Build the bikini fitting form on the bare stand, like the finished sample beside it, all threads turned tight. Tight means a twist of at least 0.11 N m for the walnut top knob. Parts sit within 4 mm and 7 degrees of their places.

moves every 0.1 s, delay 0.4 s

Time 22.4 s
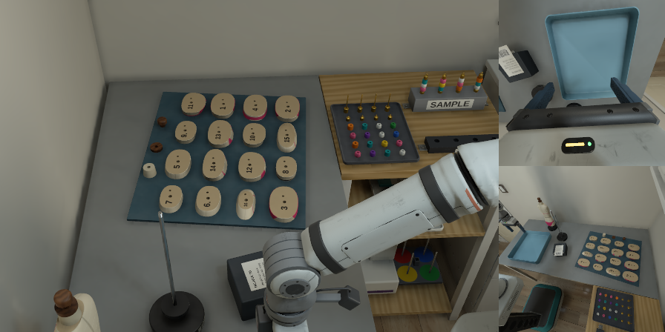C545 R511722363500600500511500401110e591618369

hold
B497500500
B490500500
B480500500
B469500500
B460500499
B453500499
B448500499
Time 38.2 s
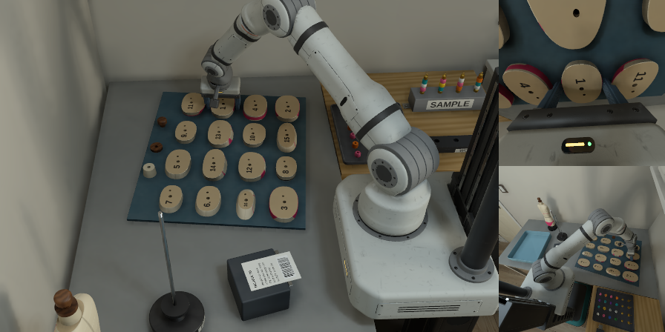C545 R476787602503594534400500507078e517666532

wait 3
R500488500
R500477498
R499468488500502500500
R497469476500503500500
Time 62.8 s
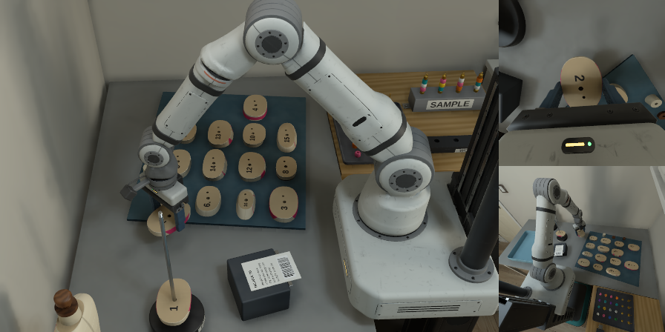C545 R448772472501600501427500569073e506641469

R500510500
hold
hold
hold
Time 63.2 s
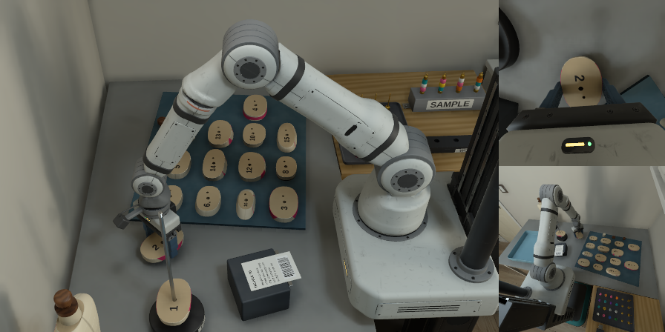C545 R444786466500600500428500569073e497651465

hold
R500500500
R500502500
R500504500
R500506500
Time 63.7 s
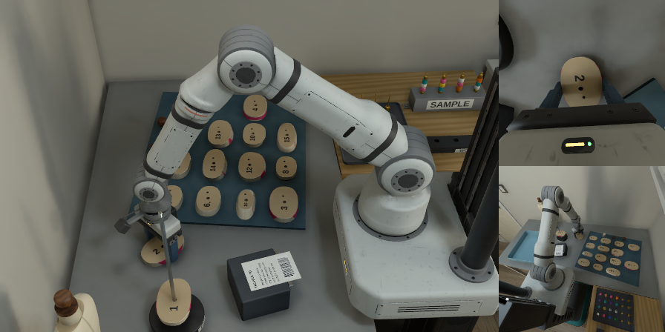C545 R444789466500600500428500569073e495653465

R500506500
R500500500
hold
hold
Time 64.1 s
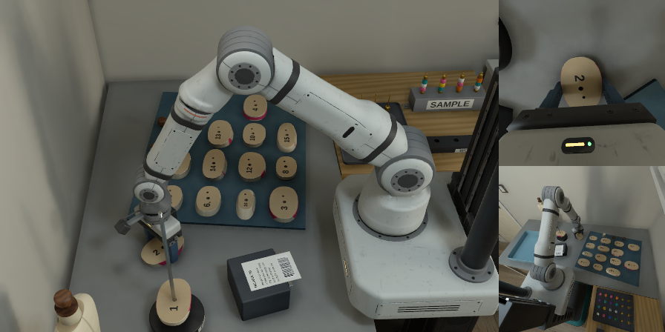C545 R444790466500600500428500569073e495653465

hold
hold
hold
R500500500500500500511
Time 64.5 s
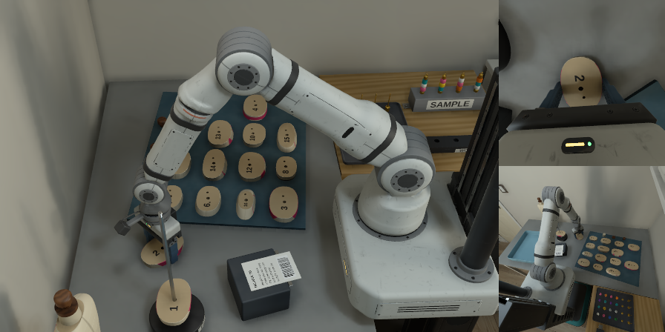C545 R444790466500600500428500569073e495654466

hold
hold
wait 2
R501497500497500503500
R501494500492500508500
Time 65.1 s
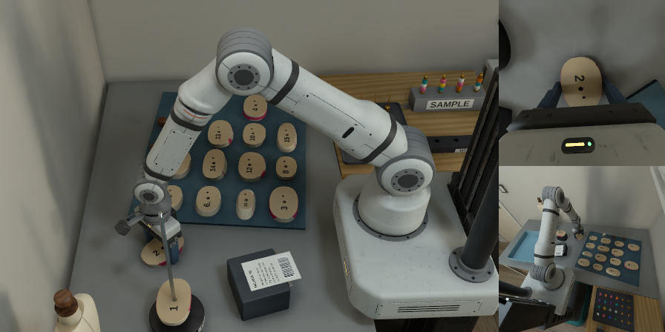C545 R444790466500600500428500569083e495654465

R500493500489501511500
R500495501489501511500
R500498501489500510500
R500498500489500511500
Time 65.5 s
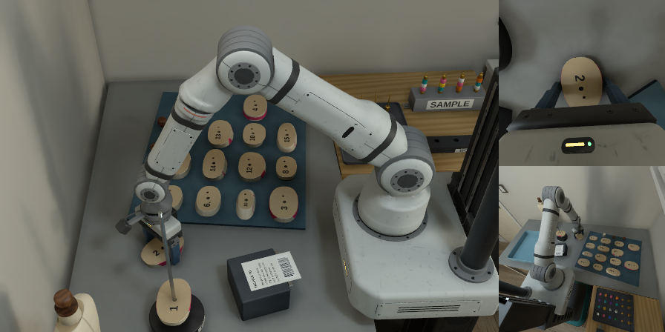C545 R444790466497600497428500569084e495653466

R501498500489500511500
R501498500488500512500
R499499500488499512500
R498499500487500513500
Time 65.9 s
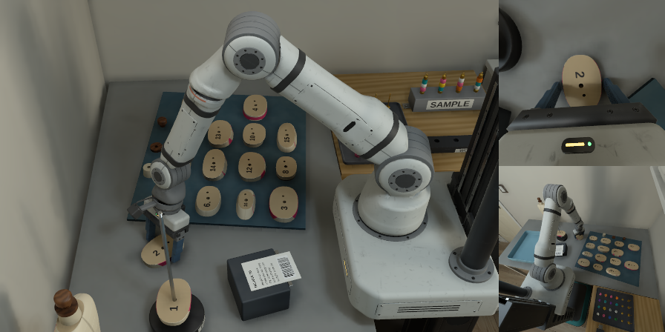C545 R444788466482597481428501570084e498650472

R498498498485500514500
R497498497484500516500
R496498498486500514500
R496498498490500511500
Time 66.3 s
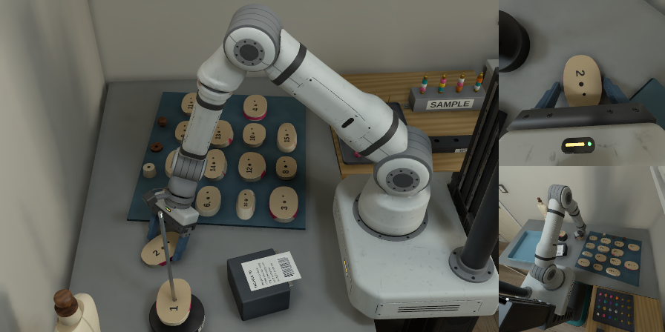C545 R444787466467588466428500570084e499650478

R498499499495500506500
hold
hold
hold
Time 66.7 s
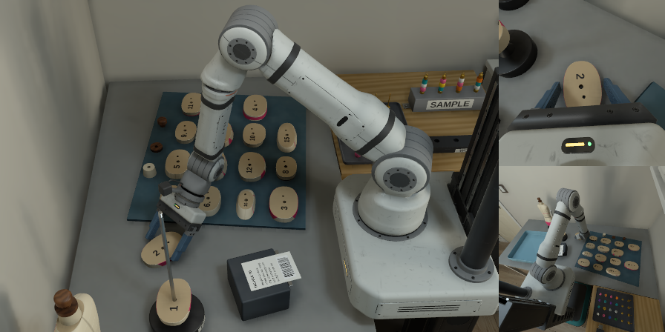C545 R443787465451571450428500570084e496655487

R501502500
R502505500500499500477
R501505500
hold
hold
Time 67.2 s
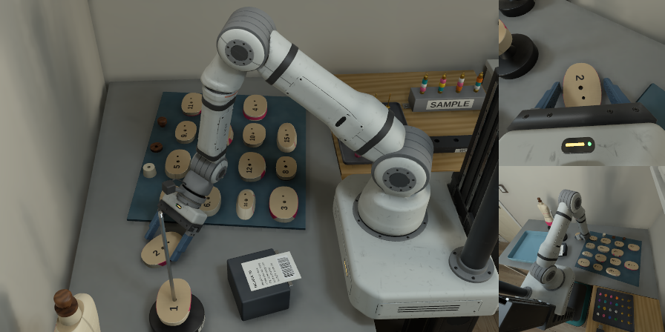C545 R443787465449568448428500570084e496657489

hold
hold
hold
hold
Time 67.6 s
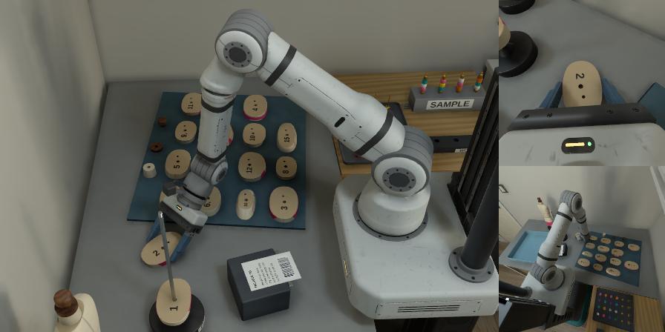C545 R443788465449568447428500569073e495658489

R501488500
R501475500
R501460501500498500500
R501451501500495500500
R503441501500490501500
R505435501500486501500
R506432501500484501500
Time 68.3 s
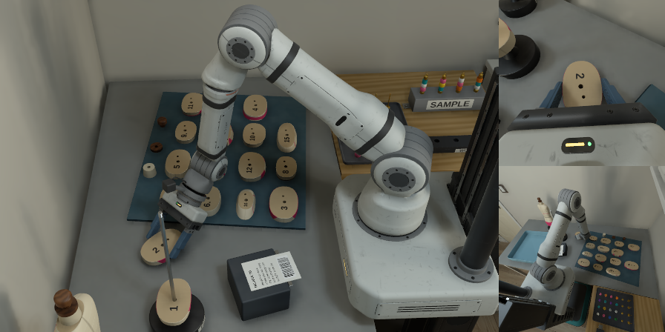C545 R443784465449568447428500569072e497654488

R506431500500484500500
R506431498500484500500
R506431496500484501500
R506432494500483501500
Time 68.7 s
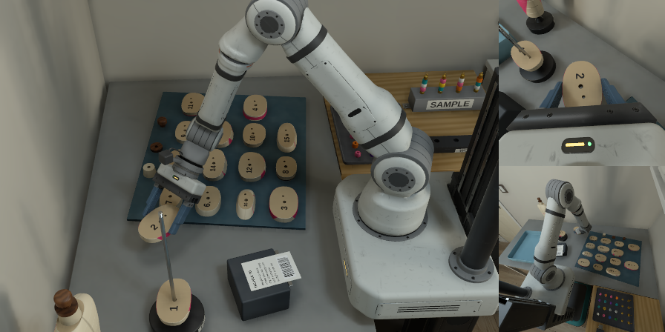C545 R444761465456568442420499560072e511639486

R507433492501483501500
R507433487501483501500
R506435482501483501500
R505445473502485501500
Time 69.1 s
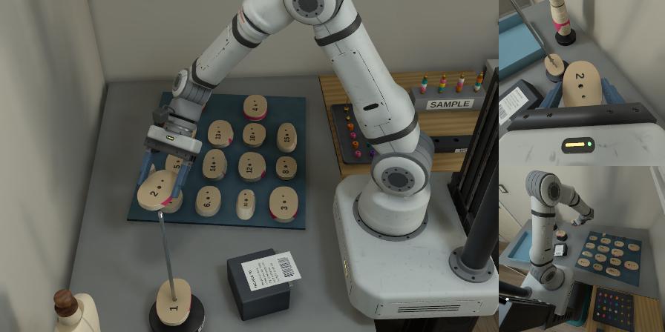C545 R447733465469568434409498541072e527627482

R505457464502487502500
R505472451503489502500
R506485443503492501500
R507497440502495501500
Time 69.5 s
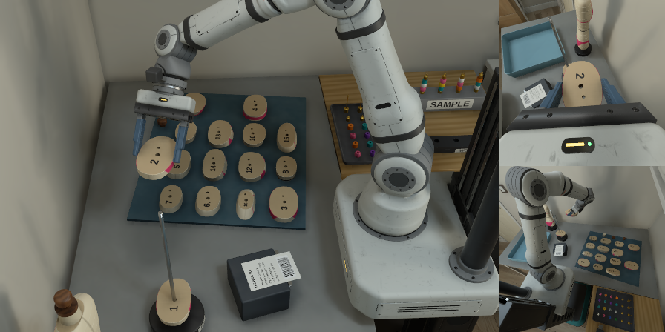C545 R450706460485570430402496518072e537622477

R509504443
R510508453
R508510465
R505511477
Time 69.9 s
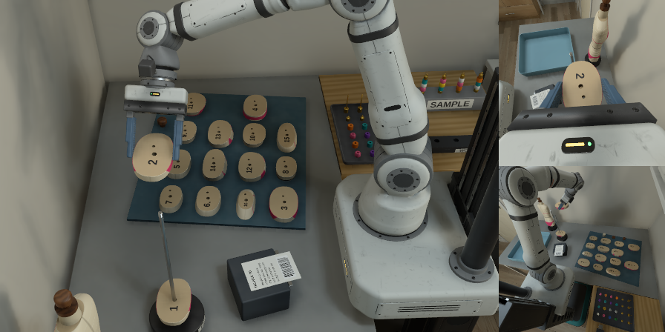C545 R452693442494573432400494502072e542619470

R503510486
R502506494
R501502498
hold
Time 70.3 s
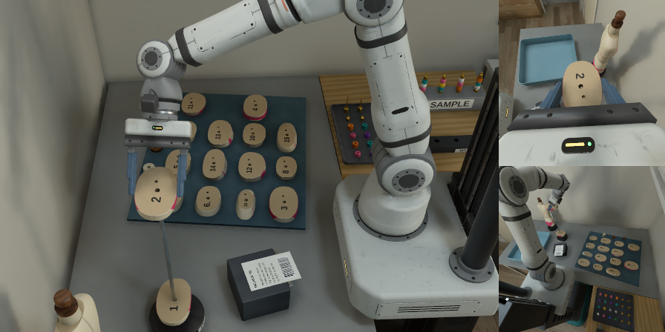C545 R456695422495573432400493500072e545618464

hold
R500501500
R500502500
R500506500
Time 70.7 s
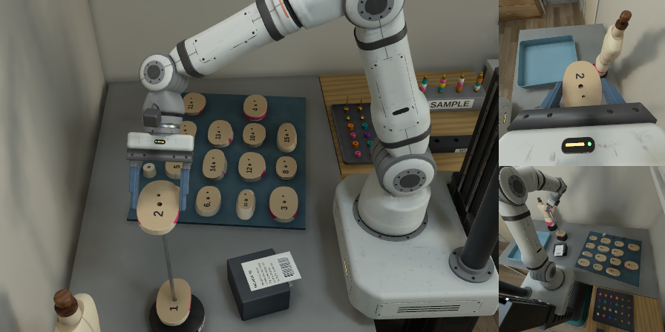C545 R457698418495573432400493500072e545618463

R500510500
R500512500
R500512500500499499500
R500514501496500496500
R499517501493500493500
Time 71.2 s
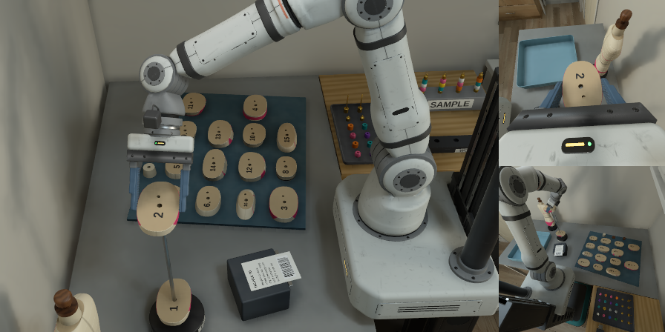C545 R457699418495573432400493500072e544618463

R499522501494500494500
R500526500
R501534500
R501540500
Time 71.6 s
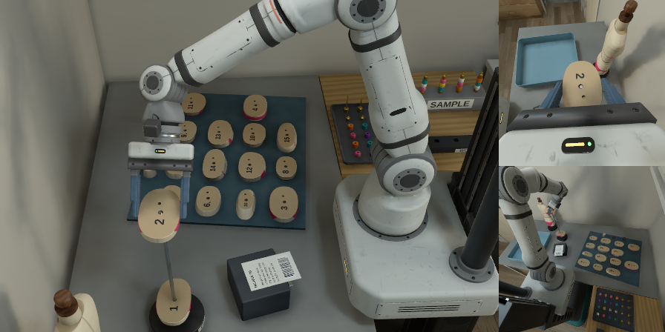C545 R457705418497572431400495500072e541620463

R500544500
R500545500
R500545500
R501545501
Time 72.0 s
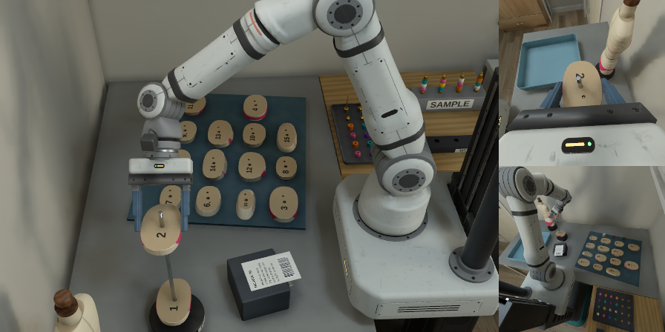C545 R457715418501568427400500500072e533623464

R500544501
R500544501
R501545500
R501545500
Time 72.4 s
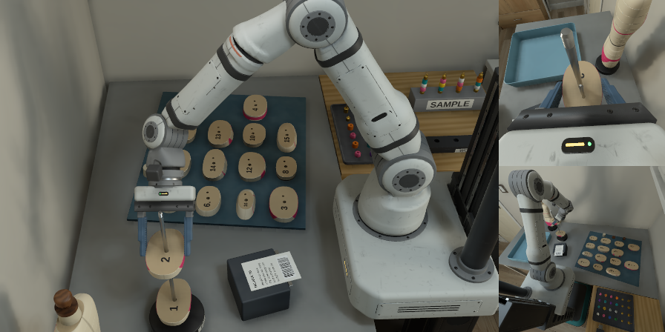C545 R457734418501568427400500500072e522629463

R500544500
R500542500
R501529500
R501515501
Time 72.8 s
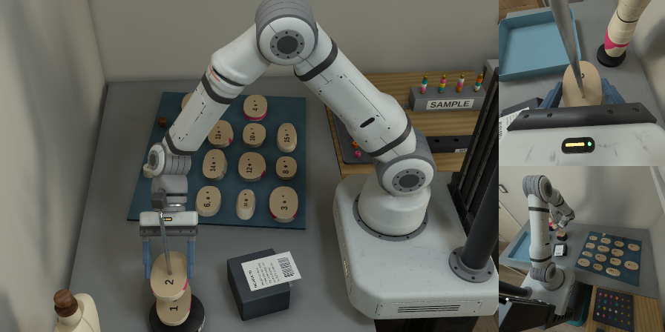C545 R457752418501568427400500500072e510637463

R501504501
hold
hold
R500501500501500500514
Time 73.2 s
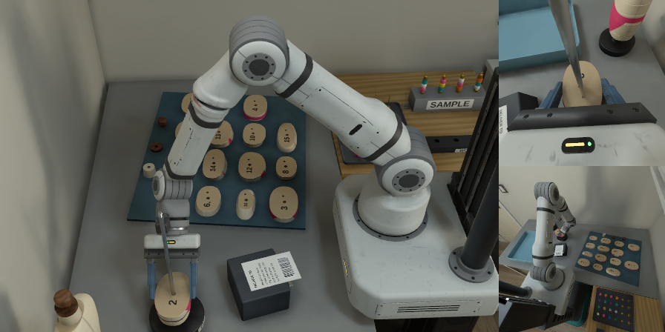C545 R456769418501568427400500500072e500647462

hold
R500500500
hold
hold
hold
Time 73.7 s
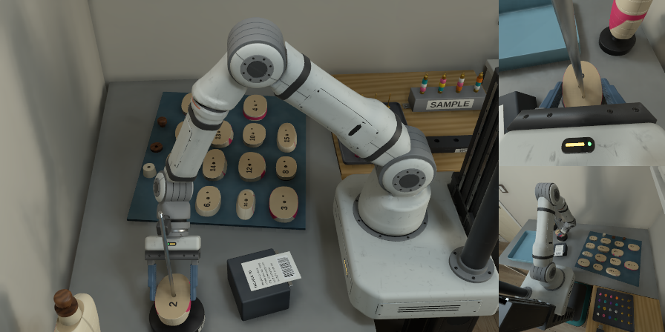C545 R457769418500568427400500500073e500648462

hold
hold
hold
R500493510
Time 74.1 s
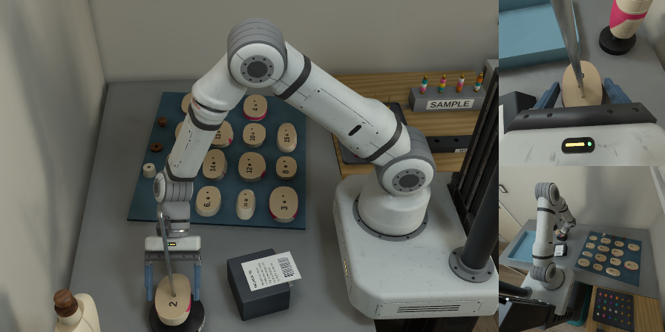C545 R457769418500568427400500500086e500647462

R501486522
R504479538500502500500
R509477549500505500497
R519482555501510500500
R529491555501515499500
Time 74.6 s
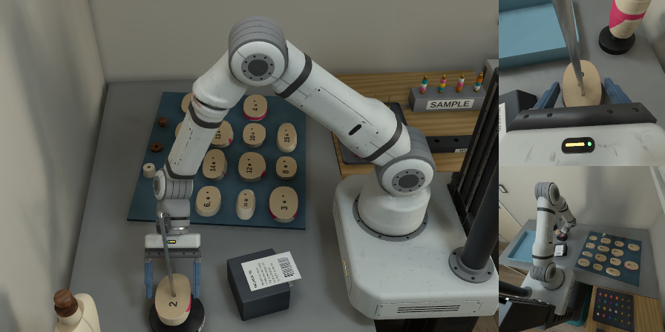C545 R456768421500568427400500500086e500647463

R538500552502517499500
R542506550502517499500
R545508549501513499500
R546509549501509500500
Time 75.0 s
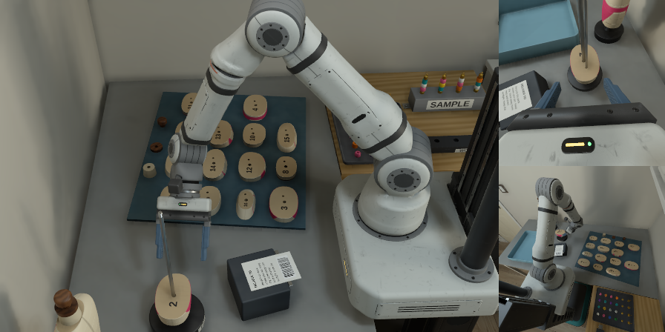C545 R462760441493569428400500510083e508639474

R547509548
R548509547
R549510547500496499500
R549511547499491499500
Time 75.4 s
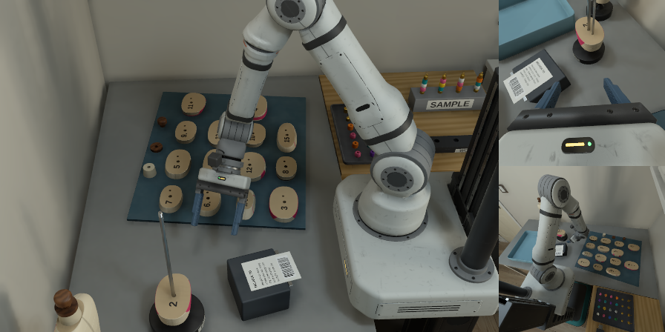C545 R479762461478570432405500530083e519634487

R549511546499487500500
R547512543499484500500
R540517536499485500500
R529522527499488499500
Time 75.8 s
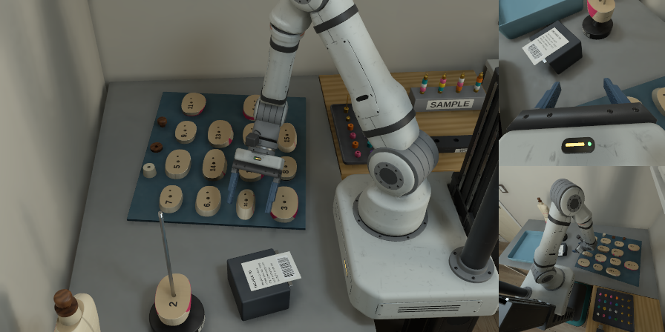C545 R498766481478570432405500530083e527634503

R517522516500493499500
R508518507
R502510502
R500504500500499500500
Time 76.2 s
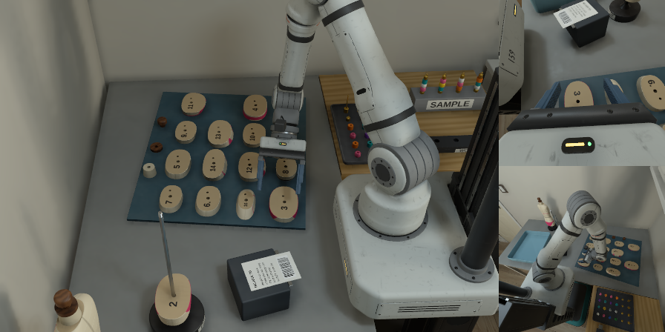C545 R516771497491568427401499511083e534640519

hold
hold
R499507500
R498514500
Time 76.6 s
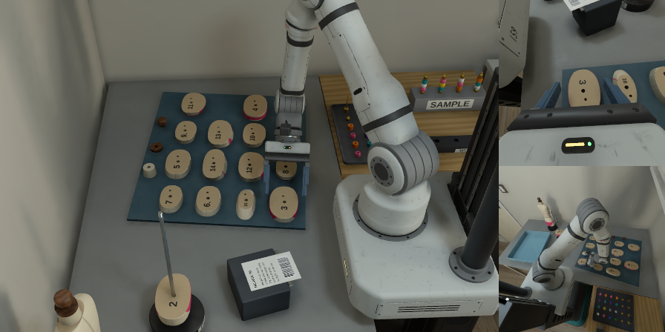C545 R519777500495568427400500507083e533646526

R498517499
R499517499
R500515500
R501512500
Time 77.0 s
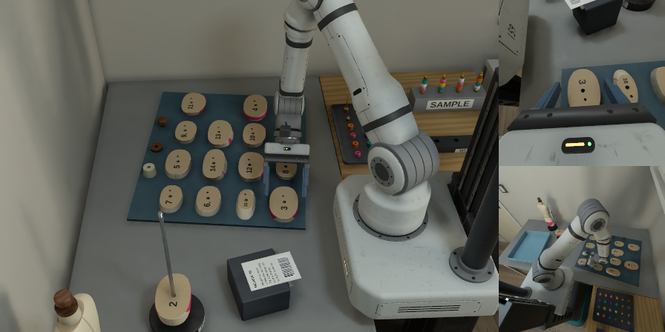C545 R518779500495568427400500507083e532647527

hold
R500502500
hold
R500500500501500500477
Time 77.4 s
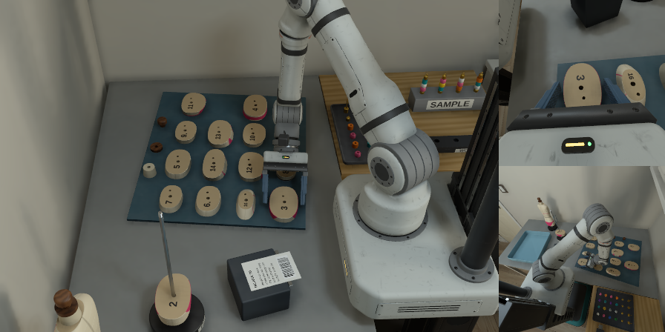C545 R518786500495568427400500507083e529654531

hold
R500500500500500500500
hold
hold
R500500500
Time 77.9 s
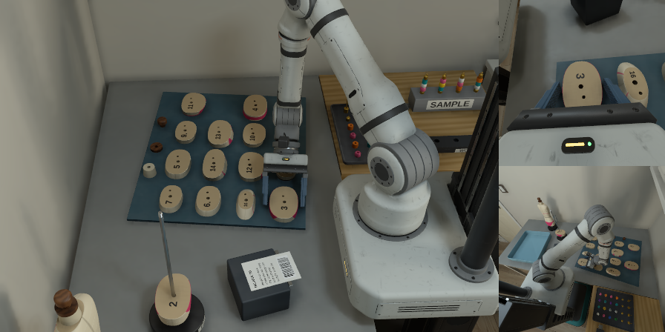C545 R518787500495568427400500507083e528655531

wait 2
R500488500
R499474499
R496461496
R493453490
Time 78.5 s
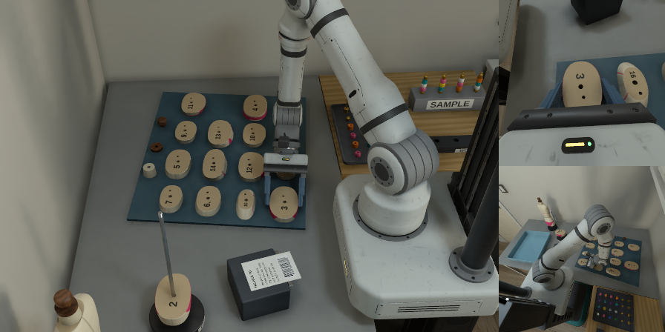C545 R518787500495568427400500507073e528655531

R486446484500500501500
R482441477
R478440473500500501500
R477441472500500501500
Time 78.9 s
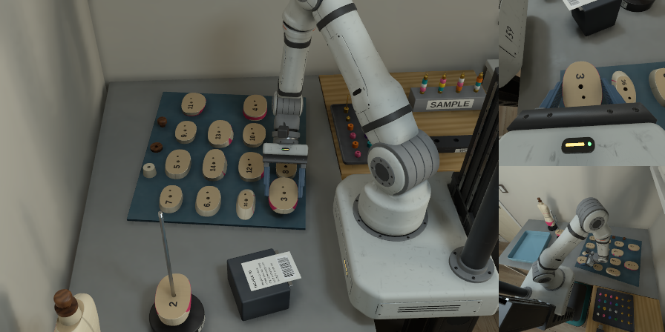C545 R517775499495569427400500507073e531647526

R476443470500500501500
R475444469500500501500
R474445467501499501500
R473446466501499502500
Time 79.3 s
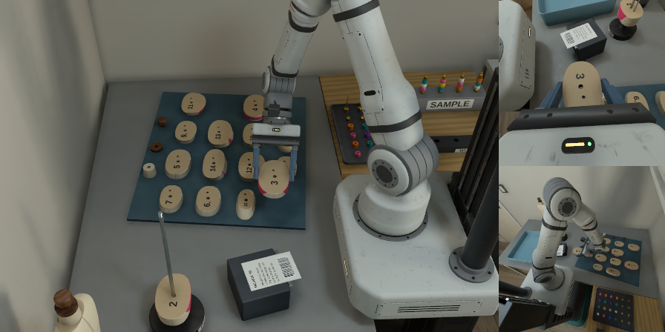C545 R509752489495569428400499506073e539629505

R471448464
R470450462500499502500
R468453460
R468456458500498501500
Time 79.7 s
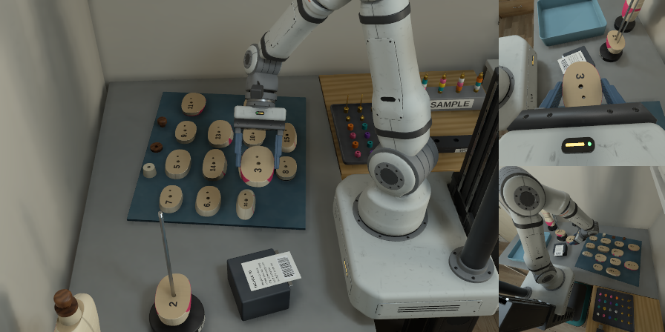C545 R500729476495571430400498505073e550618484

R466460456501498501500
R464464454501498502500
R462471450501498502500
R461478448
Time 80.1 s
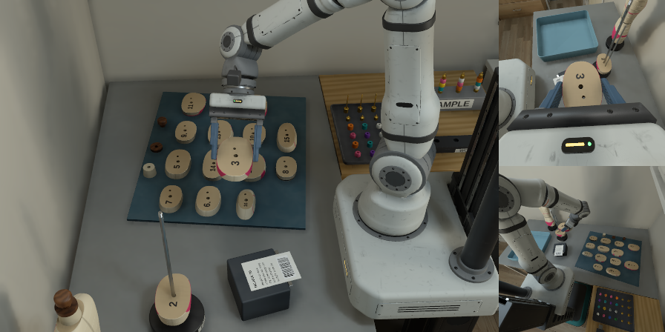C545 R488709460494572430400496504073e561615472

R461489449500499501500
R462499453
R468507461
R475510470
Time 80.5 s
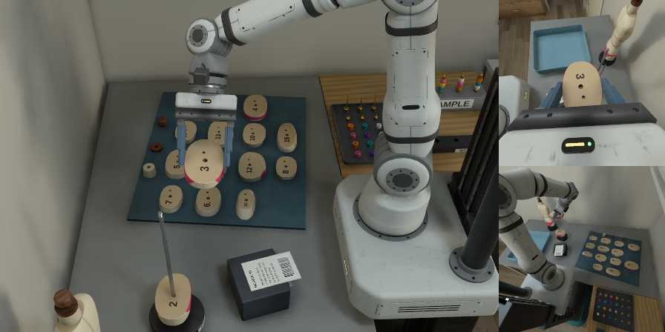C545 R474695441496573432400494500073e561615468

R484511481
R490511489
R495507495
R498503498
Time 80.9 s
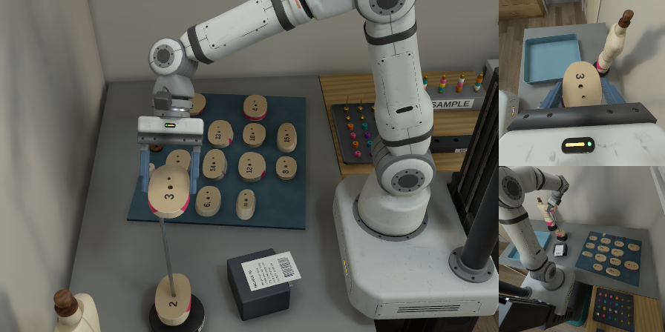C545 R460695423496573432400494499073e550617465

hold
hold
R500501500
R501503499
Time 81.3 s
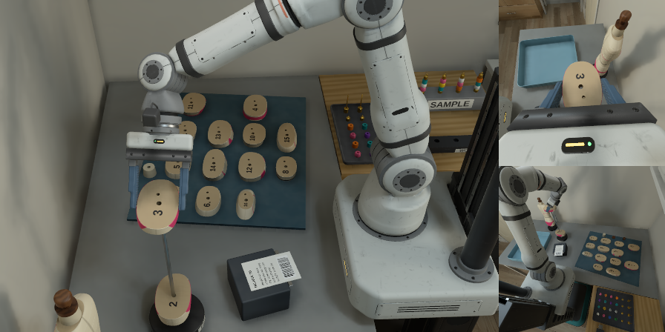C545 R457698418495573432400493499073e544618463

R501507499
R501510499
R500511500
R500512500
R500514501496500496500
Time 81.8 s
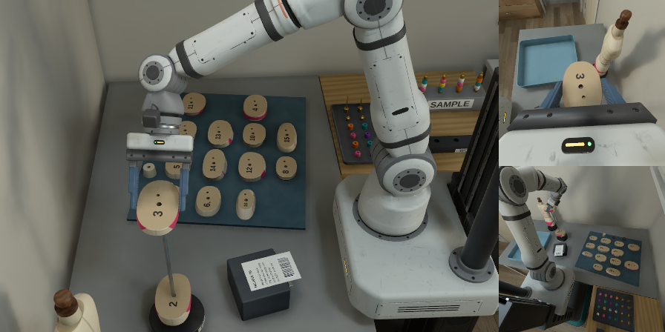C545 R457699418495573432400493500073e544618463

R500518501493500493500
R500523501494500494500
R500526500
R501532500
